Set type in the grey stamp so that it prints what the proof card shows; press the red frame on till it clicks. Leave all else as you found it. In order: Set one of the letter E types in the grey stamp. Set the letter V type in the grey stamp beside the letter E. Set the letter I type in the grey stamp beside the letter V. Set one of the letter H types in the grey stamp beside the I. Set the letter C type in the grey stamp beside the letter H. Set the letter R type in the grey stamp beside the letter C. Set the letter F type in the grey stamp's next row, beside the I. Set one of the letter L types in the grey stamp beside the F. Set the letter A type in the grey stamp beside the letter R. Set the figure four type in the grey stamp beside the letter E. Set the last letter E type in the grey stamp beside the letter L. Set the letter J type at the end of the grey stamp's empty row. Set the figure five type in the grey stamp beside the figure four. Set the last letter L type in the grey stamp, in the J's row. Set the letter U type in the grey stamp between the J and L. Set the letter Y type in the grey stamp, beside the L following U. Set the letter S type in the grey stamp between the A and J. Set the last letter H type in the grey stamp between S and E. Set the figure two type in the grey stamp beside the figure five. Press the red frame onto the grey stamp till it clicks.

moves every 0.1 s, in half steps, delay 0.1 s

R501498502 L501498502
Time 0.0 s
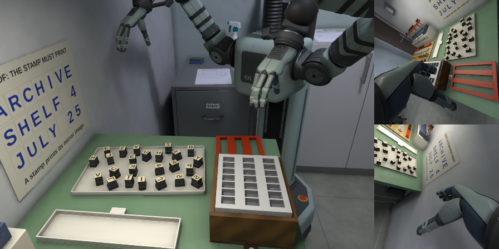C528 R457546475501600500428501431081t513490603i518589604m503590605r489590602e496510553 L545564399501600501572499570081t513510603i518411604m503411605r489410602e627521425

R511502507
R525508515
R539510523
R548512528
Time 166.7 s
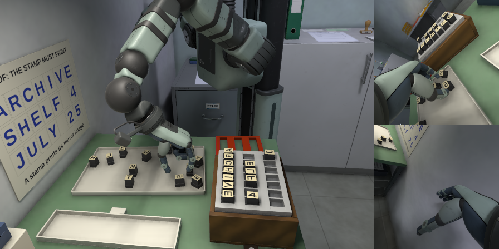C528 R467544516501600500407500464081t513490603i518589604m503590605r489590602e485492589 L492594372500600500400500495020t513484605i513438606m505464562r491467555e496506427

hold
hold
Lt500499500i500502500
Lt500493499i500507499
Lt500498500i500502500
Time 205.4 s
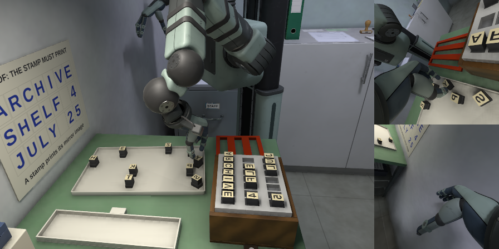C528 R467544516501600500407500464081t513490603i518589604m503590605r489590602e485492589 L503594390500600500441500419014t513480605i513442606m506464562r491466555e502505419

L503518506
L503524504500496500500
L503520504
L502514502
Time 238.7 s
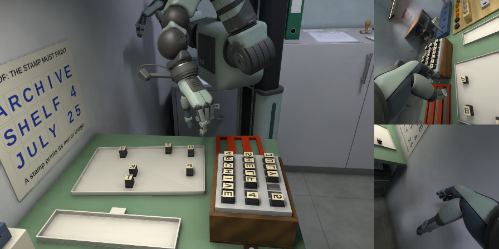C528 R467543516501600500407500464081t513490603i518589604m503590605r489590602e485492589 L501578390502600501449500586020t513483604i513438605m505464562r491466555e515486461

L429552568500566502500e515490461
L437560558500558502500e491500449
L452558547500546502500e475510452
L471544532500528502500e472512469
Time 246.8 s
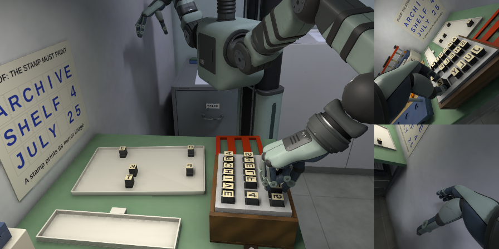C528 R468544516501600500407500464081t513490603i518589604m503590605r489590602e485492589 L536582341495600502599505489006t513474604i514448605m505462553r491464547e563511392

hold
L500508502t502488497i501512496
L500510502t503480493i503520491
L502514502t503476490i504524488
L502518502t504475489i505524488
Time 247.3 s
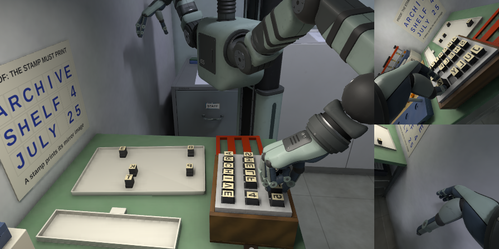C528 R468543516501600500407500464081t513490603i518589604m503590605r489590602e485492589 L536583341495600502599505489006t513474604i513449605m505462553r491464547e563511392

L502522502i504524489
L500522502
L500522502
hold
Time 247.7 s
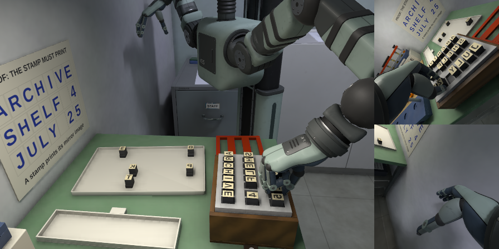C528 R468544516501600500407500464081t513490603i518589604m503590605r489590602e485492589 L536584341495600501599505489005t513473603i514449605m505462553r491464547e562512391

L502516502
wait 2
L500510502500500500500t501487496i501513495
L500504502t500501500i500501500
L500502502i500499500
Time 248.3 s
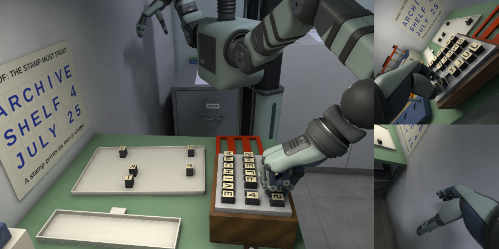C528 R468544516501600500407500464081t513490603i518589604m503590605r489590602e485492589 L536585341495600501599505489006t513474603i513448605m505462553r491464547e562512391

L500500502
Lt501500500i500499500
L500498502
L500492502499500496500t500504500i501495500
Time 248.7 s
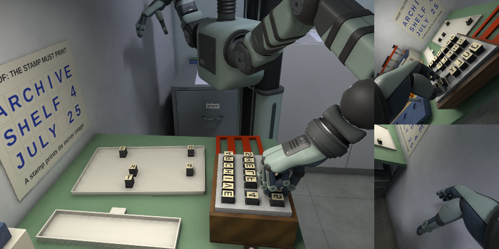C528 R468543515501600500407500464081t513490603i518589604m503590605r489590602e485492589 L536585341495600501599505489009t513476603i514446605m505462553r491464547e562512392

L499484504497500492500t499508500i500492500m500501504r500501504
L499470504497500492500t499507501i499493500m500500505r500502505
L501458504499500494500m500500505r500502506
L503452504t500501501i499499500m500500505r500501504
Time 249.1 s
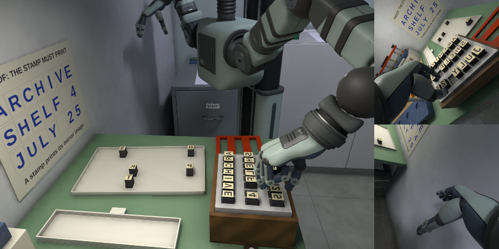C528 R467544516501600500407501464081t513490603i518589604m503590605r489590602e485492589 L535580341499600500599501489019t512483604i513439605m505463557r491466551e560509393

L503454504m500500504r500500503
L502464502m500500503
L500478502
L500490502
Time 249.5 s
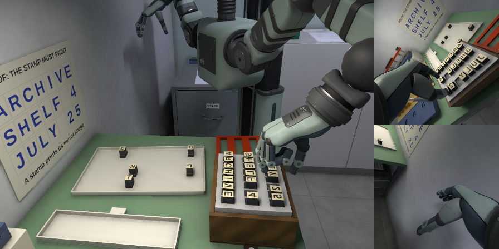C528 R468543516501600500407500464081t513490603i518589604m503590605r489590602e485492589 L536572341500600500599500489020t512483605i513438605m505463562r491466555e562506395

hold
hold
hold
L501498504t500506500i500492500m500499504r500500501
Lt500521500i500476497m499492519r500499513
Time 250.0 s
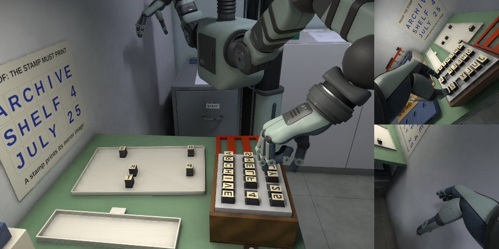C528 R468543516501600500407500464081t513490603i518589604m503590605r489590602e485492589 L536572341500600500599500489020t512483605i513438605m505463562r491466555e562506395

Lt498536493i503465492m498463534r498479536
Lt499537488i505463486m498434525r497447539
Lt500527486i503476488m499436507r496426516
Lt502514490i502487492r500444496
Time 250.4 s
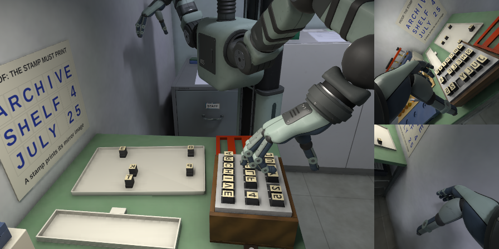C528 R468543516501600500407500464081t513490603i518589604m503590605r489590602e485492589 L536572341500600500599500489081t511521598i516398595m503414599r489432598e561506395

hold
Lt501503497r502491495
L501498504t500499501i501502502m500502502r501501502
L500498512t500495505i501506505m500506505r500507506
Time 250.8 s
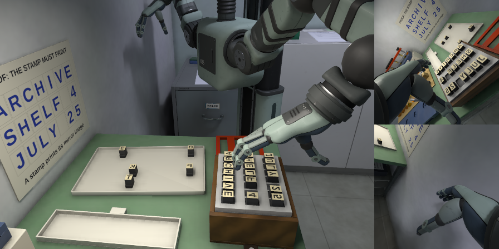C528 R468543516501600500407500464081t513490603i518589604m503590605r489590602e485492589 L536572341500600500599500489081t513531590i517390590m503390591r490390589e561506395

L497498527t500491507i500509507m500509507r500511508
L493498552t500490507i500510508m500510508r500506504
L489498575t500492505i500506504m500505504r500506504e453446545
L485498598502500502500t500495503i500506503m500505503e450440560
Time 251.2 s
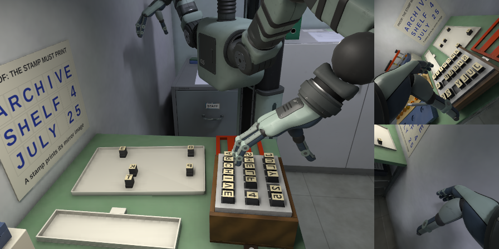C528 R468543515501600500407500464081t513490603i518589604m503590605r489590602e485492589 L535572349500600500599500489081t513521598i518400598m503400600r490399596e557501399

L484498613i500508503m500504501r500503502e454440569
L483500619504498501500t500506496i500502501m500502501e448446572
L483502621t500503498m500501501e446458571
L483506617504500501500t500498500e443470567
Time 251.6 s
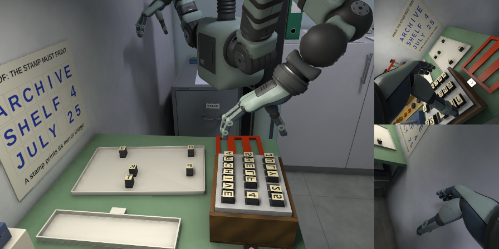C528 R468543516501600500407500464081t513490603i518589604m503590605r489590602e485492589 L531571372499600502599501490081t513521598i518406601m503403601r490403598e546489413

L484516613t500488505i500505502m500503501
L487532594504500501500t499500500i500499500m501500500
L491550573t500501500i500499500m500500499
L494568544i500497499
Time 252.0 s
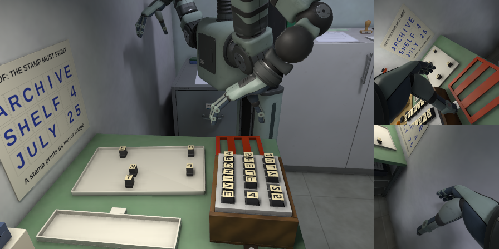C528 R467544516501600500407501464081t513490603i518589604m503590605r489590602e485492589 L527576394499600503599502490081t513516600i518406601m504405602r490403598e535484425

L498580523m500499500
L499576508
L500564502
L502544502
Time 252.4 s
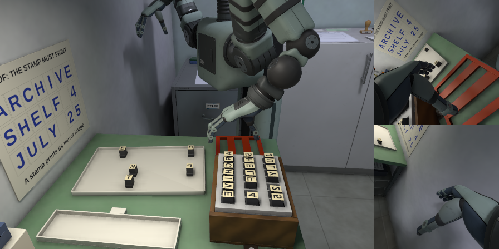C528 R467544515501600500407501464081t513490603i518589604m503590605r489590602e485492589 L526592399499600504599502490081t513517600i518404601m504403602r490403598e532490416

L502524502
L500510502
hold
hold
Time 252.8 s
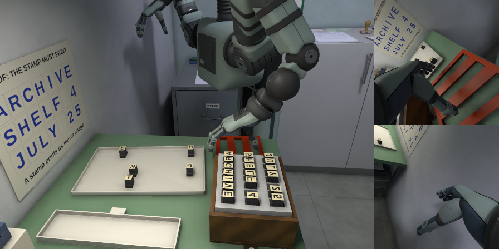C528 R468544516501600500407500464081t513490603i518589604m503590605r489590602e485492589 L527598399499600504599502490081t513517600i518404601m504403602r490403598e532494409

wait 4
L502504502
L504512501
L504524499
L504532497
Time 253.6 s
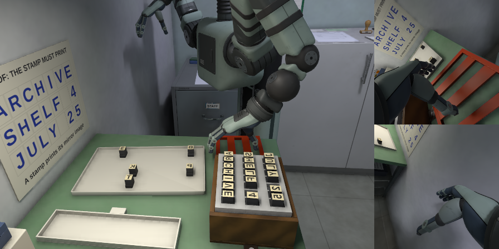C528 R467544516501600500407500464081t513490603i518589604m503590605r489590602e485492589 L527598399499600504599502490081t513517600i518404601m504403602r490403598e533495408

L504528499
L504518501
hold
L502500502500500500500
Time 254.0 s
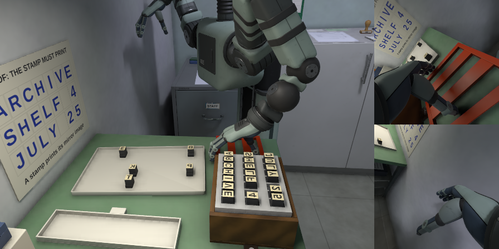C528 R467544515501600500407501464081t513490603i518589604m503590605r489590602e485492589 L527605398499600504599502490081t513517600i518404601m504403602r490403598e534499403

hold
L500500502
hold
L500500502
L500502502
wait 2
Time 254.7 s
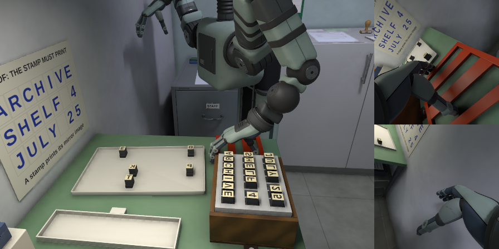C528 R468543516501600500407500464081t513490603i518589604m503590605r489590602e485492589 L527605398499600504599502490081t513518600i518404601m503403602r490403598e534499403

Lt500498501i500503502m500502501r500502501
Lt500494503i500507503m500506503r500506503
Lt500491504i500508503m500509503r500509504
Lt500490504i500502501r500505503
Lt500489503i500505502m500503500r500504501
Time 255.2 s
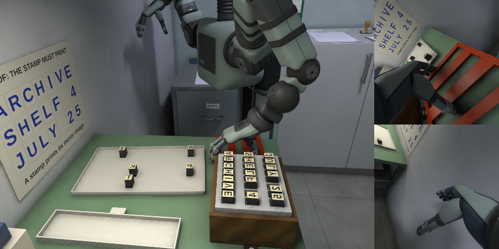C528 R467544516501600500407500464081t513490603i518589604m503590605r489590602e485492589 L527605398498600504599502490081t513516601i518409603m503405603r490409601e534499403

Lt500478504i500512503m500506500
Lt501470504i499518504m500508501r500505501
Lr500505501
Lt501471504i499517504r500506501
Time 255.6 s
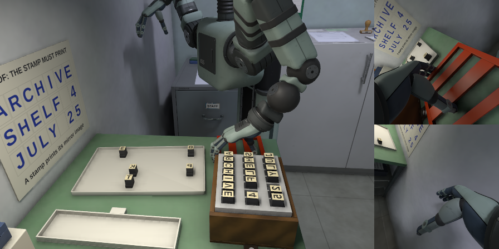C528 R468544516501600500407500464081t513490603i518589604m503590605r489590602e485492589 L528605398499600504599502490081t513513602i518411604m503409603r490411602e534499403

Li500518504
Lr500507502
Lt500472503
L502502500
L502492502
L500478502e491488516
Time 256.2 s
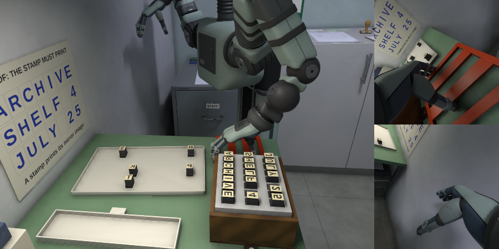C528 R468544516501600500407500464081t513490603i518589604m503590605r489590602e485492589 L527605398499600504599501490081t513512602i518410604m503409603r489411602e534499403

L500458502
L501440504t498475502i500521504m500506501
L501422504
L503414504
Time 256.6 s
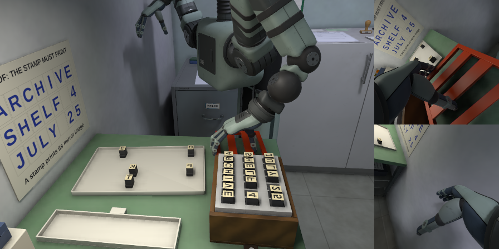C528 R467544515501600500407501464081t513490603i518589604m503590605r489590602e485492589 L527599398499600504599501490081t514511603i518409603m503409603r489410602e532494410

L502420500t497475502r501508502
L501434496
L500454480
L497470462502502500500t496476502r501507502
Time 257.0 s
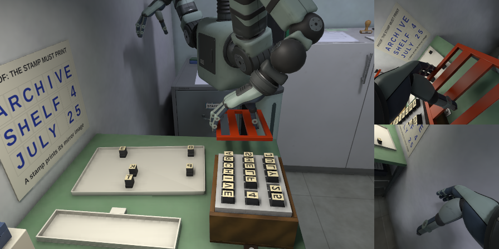C528 R467544516501600500407500464081t513490603i518589604m503590605r489590602e485492589 L527580398499600504599502490081t514511603i518409603m503409603r490410602e533485424

L496486442e515510469
L495494426500502500500e518518452
L495498416500502500500
L494498412500502500500
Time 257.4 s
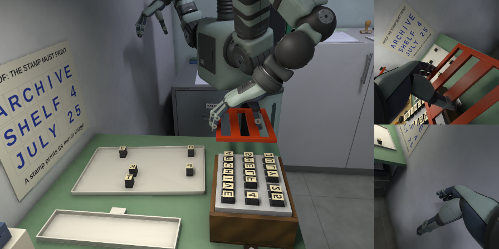C528 R467543516501600500407500464081t513490603i518589604m503590605r489590602e485492589 L526577386499600505599501489081t512511603i518409603m503409603r490409602e536486419

L494498410500502500500r500509502
L492498412500502500500
L492496414500502500500
L493496418
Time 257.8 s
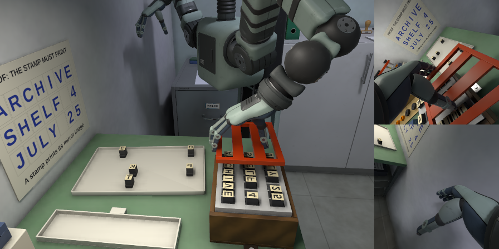C528 R468543515501600500407500464081t513490603i518589604m503590605r489590602e485492589 L524577366499600506599501487081t512511603i518409603m503409603r490409602e544493407

L494496432498502500500
L497498448t498477503i499522505r501509502
L498500468
L499502486500500500500
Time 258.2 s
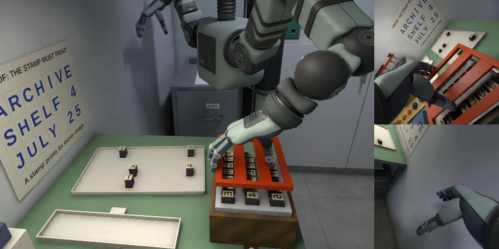C528 R468543515501600500407500464081t513490603i518589604m503590605r489590602e485492589 L523577351499600506599501486081t512511603i518409603m503409603r490409602e551501398

L500502498
hold
L500496502
hold
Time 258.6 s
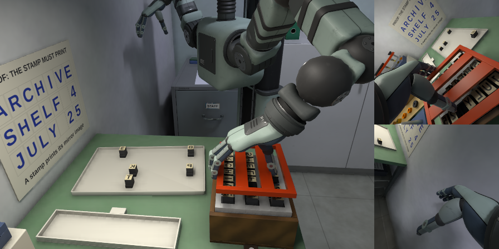C528 R468544516501600500407500464081t513490603i518589604m503590605r489590602e485492589 L523578348499600506599501486081t512512602i518410604m503410603r490411602e552504396

Lt500476503i499519504m500504501r500508502
hold
hold
hold
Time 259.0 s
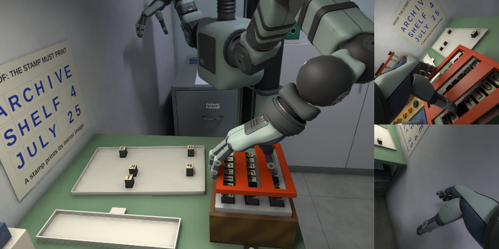C528 R468543515501600500407500464081t513490603i518589604m503590605r489590602e485492589 L523578348499600506599501486081t512512602i517410604m503410603r490411602e552504396

L500502502506500499500
L500506502514500497500
L500508502518500499500
L500506502516500499500
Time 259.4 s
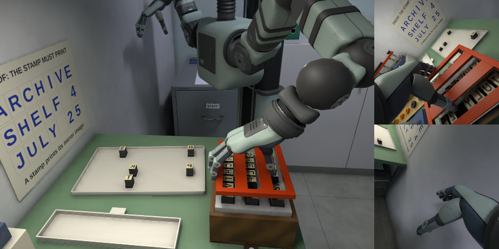C528 R467544516501600500407500464081t513490603i518589604m503590605r489590602e485492589 L522579348500599511599501486081t513512603i517410604m503409603r489410602e554506394

L500504502
L500502502
L501504504
L501506504
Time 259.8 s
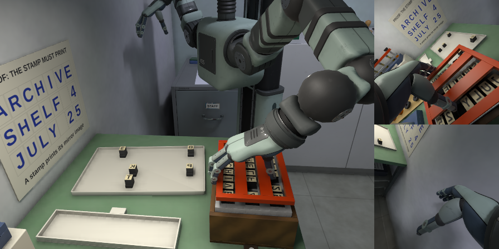C528 R468543515501600500407500464081t513490603i518589604m503590605r489590602e485492589 L522580348501598518599502486081t513512603i517410604m503409603r489410602e557510392

L503506504t498478503i500521504m501505501r501509502
L502508502
L501510504
L501510504496500499500
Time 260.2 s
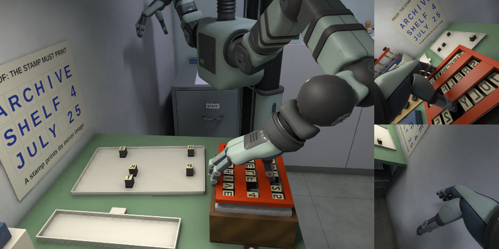C528 R468544515501600500407500464081t513490603i518589604m503590605r489590602e485492589 L522582348501598518599502486081t512512603i518410604m504409604r490410602e557511391

L501506504494500499500
L501504504494500501500
L501504504494500501500
hold
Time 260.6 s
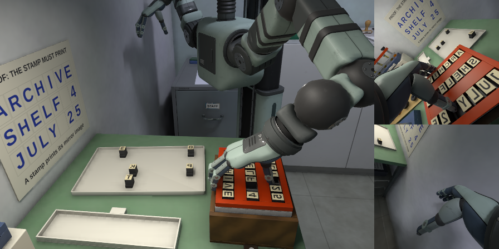C528 R467544515501600500407500464081t513490603i518589604m503590605r489590602e485492589 L522584349501599515599501486081t512512602i518410604m504410604r490411602e554509392

hold
L503502504
L503506504
L502510502
L502514502t500478503m500505501r500509502
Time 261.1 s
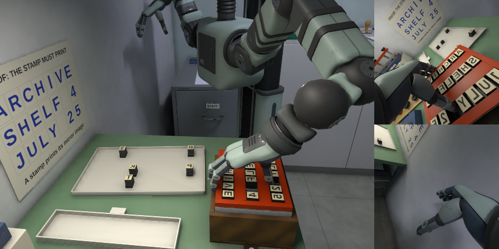C528 R468543516501600500407500464081t513490603i518589604m503590605r489590602e485492589 L522585349500599513599501485081t512512602i518410604m504410604r490411602e553509392

L502518502
L502520502
Lt501471503i499517504r500504501
hold
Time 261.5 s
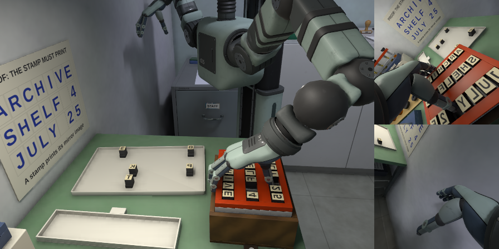C528 R468544516501600500407500464081t513490603i518589604m503590605r489590602e485492589 L522586349500599512599502485081t513513602i518410604m504410604r490411602e553509392

hold
Lm500506501r500504501
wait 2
L500510502500500500500t500486503i500509503m500503501r500502501
L502502502t500501500i500501500m500500501r500500501
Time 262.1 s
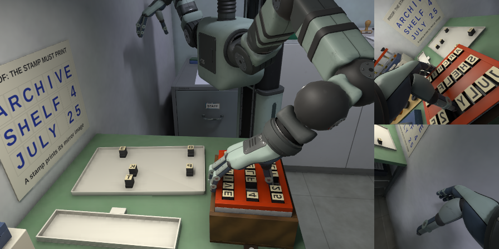C528 R468544516501600500407500464081t513490603i518589604m503590605r489590602e485492589 L523586349500599512599501485081t513511603i518408603m504409603r490409601e553509392

L502500502i500500499m500499500r500499500
L503498504i500499499m500499499
L503496504t500499500r500499499
Li500499499m500499498r500498498
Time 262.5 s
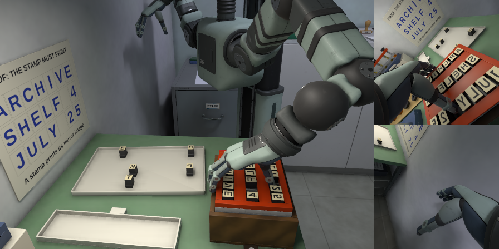C528 R467544515501600500407501464081t513490603i518589604m503590605r489590602e485492589 L523586348501599512599501485081t513514602i518407602m504407603r490408602e552509392

Lt500504499i500496498m500495497r500495497
L501494504t500507496i500494496m500493496r500494496
L501486504t500505497i500496497m500494497r500496498
L500474502t500502499i500499500m500497499r500499499
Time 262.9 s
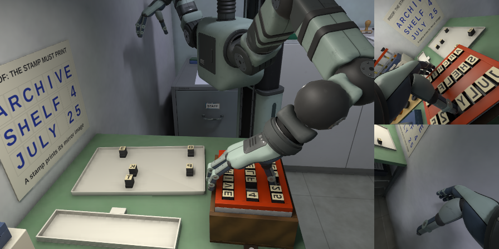C528 R468543516501600500407500464081t513490603i518589604m503590605r489590602e485492589 L523585349500599512599501485081t513516601i518403600m503403600r490403598e553509392

L503452504t500499500i500502502m500500501r500502501
L502432510498500500500m500501502r500502501
L503414526496500501500m500502502
L502404544494500501500m500503501
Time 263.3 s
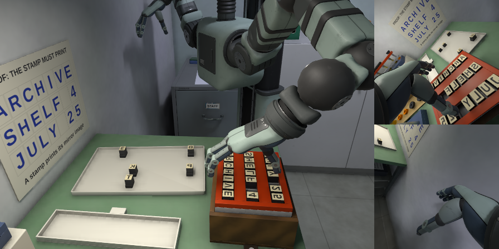C528 R468543515501600500407500464081t513490603i518589604m503590605r489590602e485492589 L523576349500599512599502485081t513518599i518403600m503400600r490403598e555505395

L502414567490500500500m500503501
L501434583488500500500
L501458581490500500500
L500478565492500499500
